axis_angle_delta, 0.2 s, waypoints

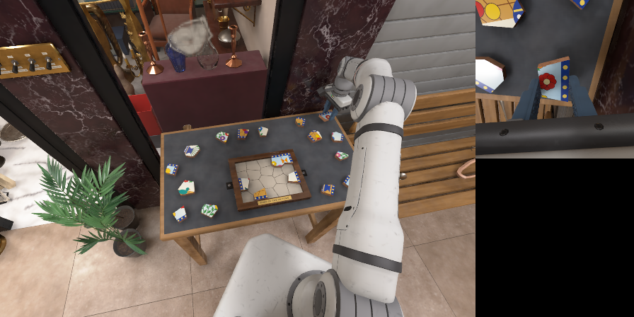R 773 131 53, 1 0 -100, 66 75 1, 35. Base. Head 26 57. Camera -13 181 739, 49 24 -83, 44 -90 0

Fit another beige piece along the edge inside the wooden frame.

position: -6.6 3.2 1.9; rotation: -0.05 0.14 -0.99 0.7; gripper: 3.0
base: 0.1 0.0 0.0
head: -0.2 0.0
